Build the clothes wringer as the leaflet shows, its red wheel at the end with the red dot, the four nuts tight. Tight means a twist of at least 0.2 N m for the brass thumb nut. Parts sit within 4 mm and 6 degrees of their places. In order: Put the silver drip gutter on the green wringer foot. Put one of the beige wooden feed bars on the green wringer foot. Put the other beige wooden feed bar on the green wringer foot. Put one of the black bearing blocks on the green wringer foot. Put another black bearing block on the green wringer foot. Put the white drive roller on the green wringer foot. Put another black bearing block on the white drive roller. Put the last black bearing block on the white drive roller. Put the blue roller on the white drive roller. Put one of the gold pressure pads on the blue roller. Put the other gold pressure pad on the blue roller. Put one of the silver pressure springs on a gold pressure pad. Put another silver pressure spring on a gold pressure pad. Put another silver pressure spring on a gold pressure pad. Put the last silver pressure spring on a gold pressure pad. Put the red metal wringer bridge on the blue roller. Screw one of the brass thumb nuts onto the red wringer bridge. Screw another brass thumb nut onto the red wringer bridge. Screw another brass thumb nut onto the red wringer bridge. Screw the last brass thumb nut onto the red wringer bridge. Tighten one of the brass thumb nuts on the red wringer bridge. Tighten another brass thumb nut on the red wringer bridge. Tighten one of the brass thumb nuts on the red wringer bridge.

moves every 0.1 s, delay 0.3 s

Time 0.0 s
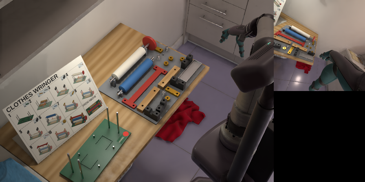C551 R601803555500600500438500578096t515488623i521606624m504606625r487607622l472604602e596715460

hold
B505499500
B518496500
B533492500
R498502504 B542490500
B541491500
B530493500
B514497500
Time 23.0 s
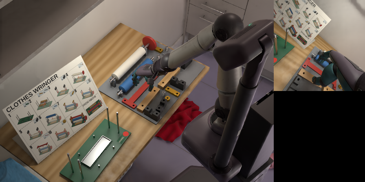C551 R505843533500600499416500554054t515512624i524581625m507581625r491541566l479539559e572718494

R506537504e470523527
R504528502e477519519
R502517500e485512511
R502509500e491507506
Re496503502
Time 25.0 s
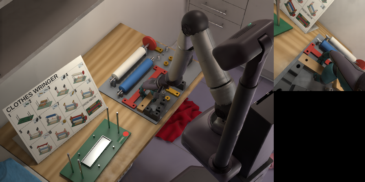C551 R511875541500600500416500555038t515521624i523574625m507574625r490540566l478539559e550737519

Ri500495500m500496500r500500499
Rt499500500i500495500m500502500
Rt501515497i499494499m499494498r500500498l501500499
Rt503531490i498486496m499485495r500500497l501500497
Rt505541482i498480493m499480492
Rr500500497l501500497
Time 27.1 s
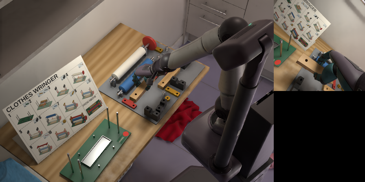C551 R502834525500600500416500555028t515525624i524568626m506568625r490543556l478541551e576716483

R465485440500500500500t503527492i498486496m500487496
R464486439t502525492i498487496m499488496
R464487439t502524493i499488497
R464490439499499501500t502522494i499489497m499489496
R465498439t502521494m500490496
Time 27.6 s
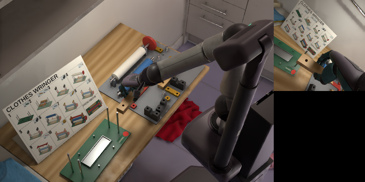C551 R488826503500600500416500554028t515524624i523567625m506567625r490543556l478541551e577715476

R466510441t502520494
R469526446t502520495i499490497
R474540454t502522494i499489497
R480553463t502526492i498487496m499488495
R485560473t502527491
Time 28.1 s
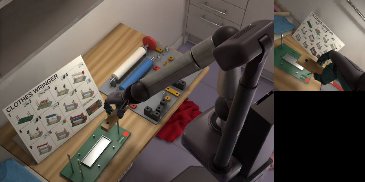C551 R473824478500600500416500554028t515524624i524568626m506567625r490543556l478541551e567717475

R490563481i498487496
R494561488t502528491i499486496m500487495
R498555492t502529491
R500546496t502529490
R501536498t502528491
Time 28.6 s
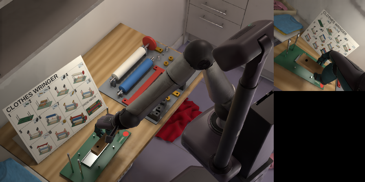C551 R465842464500600499416500554028t515524624i523567625m506567625r490543556l478541551e545725467

R501527499t502527492m499488496
R501518499t502525493i498487497
R501511500t502524493i498488497
R501506500m499489496
R501503500501500500500t502522494i499489497m499490496
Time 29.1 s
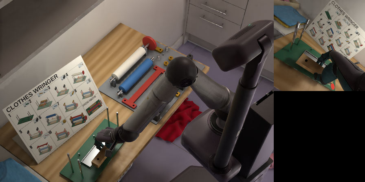C551 R463863461500600499416500554028t515524624i524567625m507567625r490543556l478541551e532735458

R501502500t502520495i499490497
hold
Rt502520495m500491497
Rt502522494m500491497
Rt502524493i498489497m500490496
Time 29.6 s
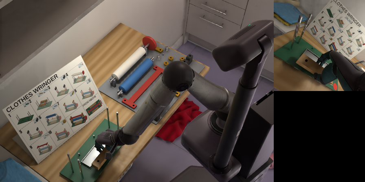C551 R463866461500600500416500554028t515524624i524567626m506567625r490543556l478541551e530737456

Rt502525493m500489496
Ri499488497
Rt502526492i499487496m499488496
hold
Rt502525493
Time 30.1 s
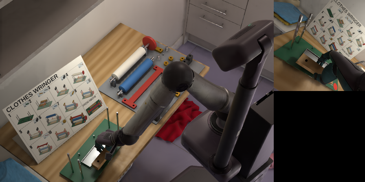C551 R463867461500600500416500554028t515524624i523567626m507567625r490543556l478541551e530737456

Ri498488497
hold
R501501501t502524493i499489497m500489496
R501503501t502522494m500490496
R501505501501499500500i499489497
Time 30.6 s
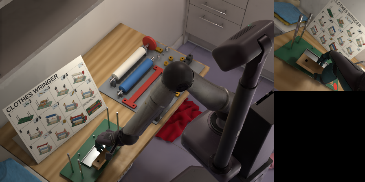C551 R463867461500600500416500554028t515524625i523567626m506567625r490543556l478541551e530737456

R501506501t502521494
R501506501i498490497
R501506501t502520494
R502506500501500500500
R502507500t502523493i499489497
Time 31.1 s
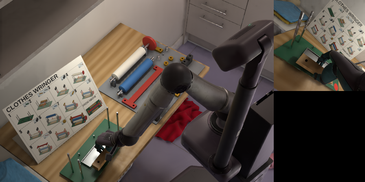C551 R463868462500600501415500553028t515524625i524567626m506567625r490543556l478541551e529738456

R501507500t502528491i499487496m500488495
R501507500t502530491i499485496m500486495
R501506500t503530490
R501506500
R501505500t502527492i498487496m499487495
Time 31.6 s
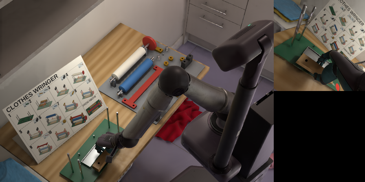C551 R463871462500600502415499553028t515524624i524567625m507567625r490543556l478541551e527740454

R501503500t502524493i498488496m499489495
Rt502521494i498489497m499490496
Rt502520495i498491498m499491497
Rt502519495
Rt502520495i499490497
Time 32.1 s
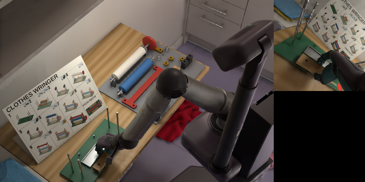C551 R463874462500600502415499553028t515524624i524567626m507567625r490543556l478541551e526742454

Rt501514497i499493498m499493498
Rt500504499i500498499m500498499
Rt500499500i500502500m500501500
Rt500497500i500503500m501503500
Rt500495500i500506500m500505500
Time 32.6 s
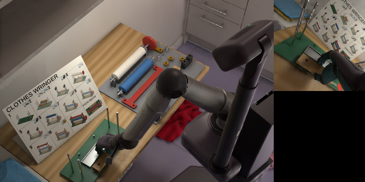C551 R463874462500600502415499553029t516523625i523568626m506567625r490543556l478541551e525742454

Rt500497500m500505500r500500503l500499504
Rt500499500i500503500m499503500r500499504l500499503
Rt500501500r500496505l501497504
R501497501r500498505l501499504
R502486502r500500504l501499504
R504471504r500501503
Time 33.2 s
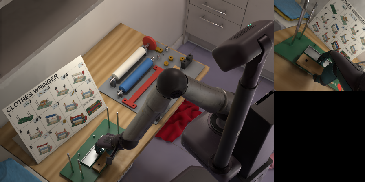C551 R463874462500600502415499553040t515519625i523573625m507574626r490543559l478540554e526742454

R507455509i500499500r500500502l500500502
R512444515
R516438521r500499501
R520436526
R523438531r500500501
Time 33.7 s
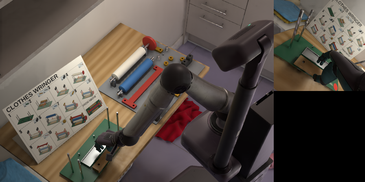C551 R464867463500600502415499553039t515520625i523574626m506574625r490541565l479539559e530737456

R527442536
R532449541
R537457546
R541468550500501500500
R544479553
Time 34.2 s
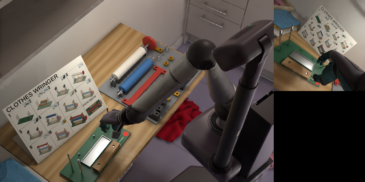C551 R471842473500600502415499553039t515520625i523573626m506574625r490540566l479539560e552722468

R546492555
R547501556499501500500
R546508557
R544510555
R537510548500501500500
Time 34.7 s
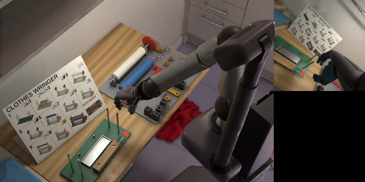C551 R487829493500600502416499554039t515520625i523573626m506574625r490540566l479539560e574715474

R530508540
R525507533500501500500
R522506530
R519505527500501500500
R516504524
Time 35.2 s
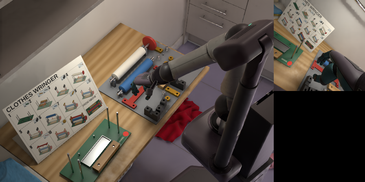C551 R502833513500600501416499554039t515520625i523573626m506574625r490540566l479539560e580715476

R514504521
R513503520
R513503519
R513503519
R516504525499501500500
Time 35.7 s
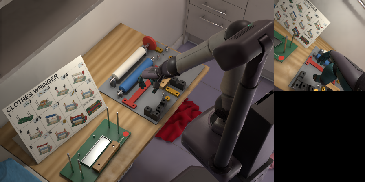C551 R510836524500600501417499556039t515520625i523573626m506574625r490540566l479539560e580715481

R521507535
R526509546
R530511555500501500500e531515550
R531512561e536520552
R532514564500502500500
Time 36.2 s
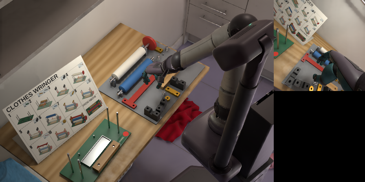C551 R515838534500600500417500556039t515520625i523573626m506574625r490540566l479539560e585716491

R532516564
R532520563
R531525560500501500500
R529533553
R526538544
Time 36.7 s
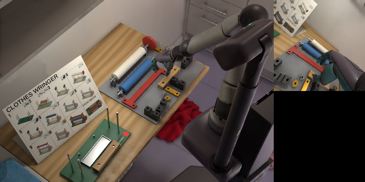C551 R527843557500600500418500557039t515520625i523573626m506574625r490540566l479539560e599725512

R522541531501501500500
R516540518
R511534508
R507527501
R504518499
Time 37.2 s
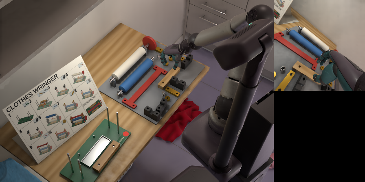C551 R537854577500600499418501558039t515520625i523573626m506574625r490540566l479539560e612740530

R502511498
R500506499
R500504499
hold
R500501499
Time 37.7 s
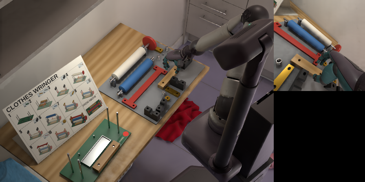C551 R541867580500600500419500558039t515520625i523573626m506574625r490540566l479539560e609745536

hold
hold
hold
hold
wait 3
R500500498
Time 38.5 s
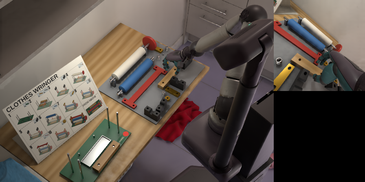C551 R541868580500600500419500558039t515520625i523573626m506574625r490540566l479539560e608745537

R499500498
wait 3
R500507499
R500514499
R500519498
R500518499
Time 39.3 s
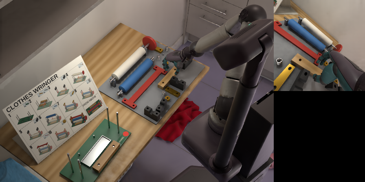C551 R541868580500600500419500558039t515520625i523573626m506574625r490540566l479539560e607745537

R500512499500501500500
hold
hold
hold
Ri500501500
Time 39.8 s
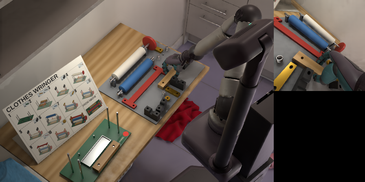C551 R541874580500600500419500558039t515520625i523573626m506574625r490540566l479539560e604748540

hold
Rt500506500i500495500m500495500
hold
Ri500495500m500495500
Rt500501500i500499500m500499500
Rt501517496i499491498m500492497r500500498l500500499
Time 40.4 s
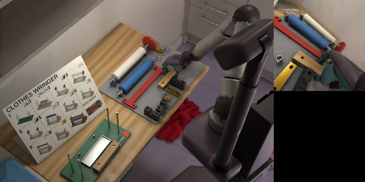C551 R541875580500600500419500559033t516522625i523570626m506571625r490540566l479539560e603748540

Rt503533488i498484495m500485494r500500497l501500497
Rt504543481i498478492m499480491
Rt504541481r500500497l501501497
Rt505541481i497477492m499479491r500500497
Rr500500497l500500498
R501492499t505539482i497478492r500500497l500500498
R501479499t504537484i498479493m499481492l500500498
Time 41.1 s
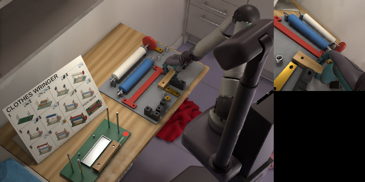C551 R541875580500600500419500559027t515526624i524568625m506569625r490540562l479540556e603748540

R495465497t504534486i498481494m499482493r500501497l500501498
R486454494t504532488i498482495m499483494l500501498
R470454489500499500500t504531489i498483495m500484494
R454463484t503530489m500485494r499501499l500501499
R441474480t502528490i498484495m500486495r499501499l500501499
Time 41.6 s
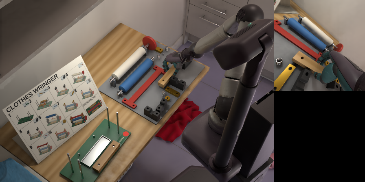C551 R540870580500600500419500559027t515526624i524568625m506569625r490540559l479540553e605745538

R434481477t502527491
R432484475500499501500r500501499
R432485473t503528490
R433486471t503529489r500501499
R434486469500499500500t503531489i497483495m499485494
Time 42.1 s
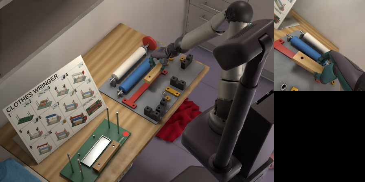C551 R520856573500600500419500558028t516525624i524568626m507569625r490542556l478542551e591735530

R435485466t504533487i497482494m499483493
R437485464t504535486i497481494
R439485461501499500500i498481494
R441485458t504536486i498480494m499482493
R444485454
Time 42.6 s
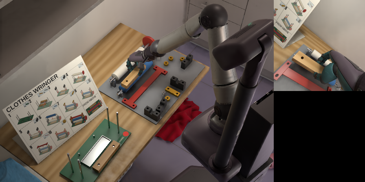C551 R495851563500600499418500557028t516525624i523568625m507568625r490543556l478542551e566730519

R448484450500499500500
R452484446t504534487i498482494m499484494e473499458
R456485442500498501500t503532488i498483494m499485494e477499457
R461486439t503531489i498484495e481499455
R467486436t503530489m499486495
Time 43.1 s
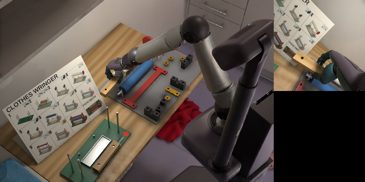C551 R469845544500600500417500556028t516525624i523568626m507568625r490543556l478542551e548729502

R473486433500499500500
R477486431
R480489430500499500500t503531489
R481494429
R482504431500499500500
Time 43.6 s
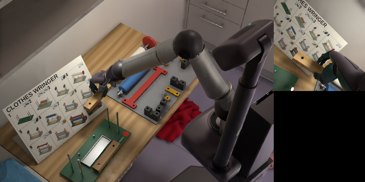C551 R455840522500600500417500555028t516525624i523568626m506568625r490543556l478542551e540728484

R482516433500499500500
R485530442
R488542453
R492548467500499501500
R496548479
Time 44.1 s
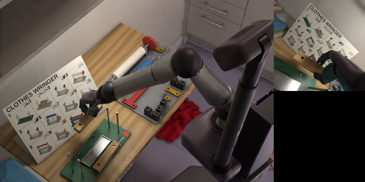C551 R446841491500600500416500554028t516525624i523568626m506568625r490543556l478542551e537730465

R498541488
R500532495
R501523497
R502515500500500500500
R501509499
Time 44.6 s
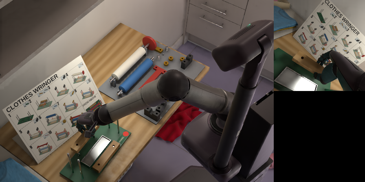C551 R443859480500600500415500553028t516525624i523568626m506568625r490543556l478542551e527742451

R501505500
R501503500
hold
hold
hold
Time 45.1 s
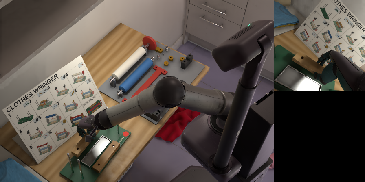C551 R443865479500600500415500553028t516525624i523568626m506568625r490543556l478542551e523747448

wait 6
R502499500
hold
hold
hold
R502500501
R502502501
R501504501500500501500
R501506500499500501500
R501506500
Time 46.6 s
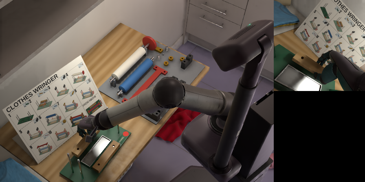C551 R443865479500600500415500553028t516525624i523568626m506568625r490543556l478542551e523747448

R501506500499500501500
R501506500
R501506500
R501506500
R501506500
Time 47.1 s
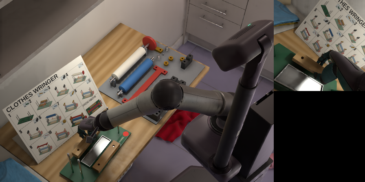C551 R443868480499600499415500553028t516525624i523568626m506568625r490543556l478542551e522749447

R501506500
R502506500
R502507500
R502507500
R501505500
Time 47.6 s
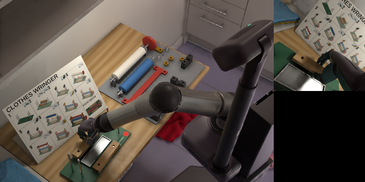C551 R443871480499600499415500553028t516525624i523568626m506568625r490543556l478542551e521751446

hold
hold
hold
R501500500t501524492i499487496m500489496
Rt500508498i500496499m500496499
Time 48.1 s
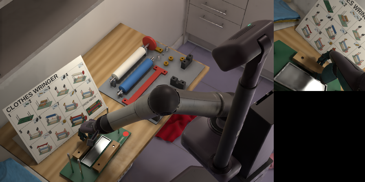C551 R443874480499600499415500553028t516525624i523568626m506568625r490543556l478542551e519753445

Rt500499500i500501500m500501500
Rt500497500i500503500m500503500
Rt500496500i500505500m500505500
Rt500495500i500505500m500505500r500498504l500498504
Ri500502500m500502500r500499504l500499503
R502499500r500498507l501498506
R502497500t499497500
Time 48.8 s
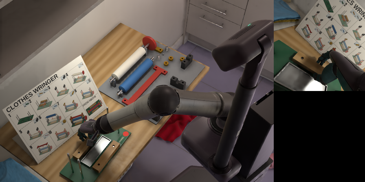C551 R443874480499600499415500553034t515522624i524572626m506572625r490543556l478542551e519754445

R502486500r500499504l500500503
R502472500r500500502l500500502
R503454501t499500500r500500502l500500502
R506441503499500501500t500502500r500500502
R510433506498500502500
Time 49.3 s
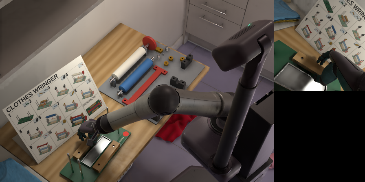C551 R443873480499600499415500553039t515520624i524574626m506574625r490540563l479539557e520753445

R515430509497499502500
R523432513496499502500
R531436518495498502500
R541446525495498503500
R549458530495498503500
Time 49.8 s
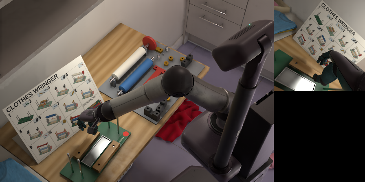C551 R445851481497600497415499553039t515520624i524574626m506574625r490540566l478539560e532737454

R557474534495498503500
R559487535495499502500
R553497532496499502500
R544503526496499502500
R537506522
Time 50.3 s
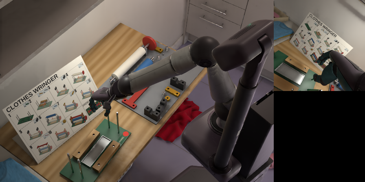C551 R461831491493599490414499551038t515520624i524574626m506574625r490540566l478539560e554721471

R533506520497499501500
R531506519497499501500
R530505519
R529505518498500501500
R529505517498500502500
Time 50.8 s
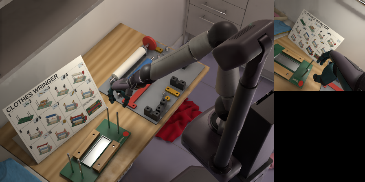C551 R479831502491598485413500550038t515520624i524574626m506574625r490540566l478539560e568717482

R530506517497500502500
R532506519497499502500
R533506521497499502500
R534506522497499502500
R540508525496499502500
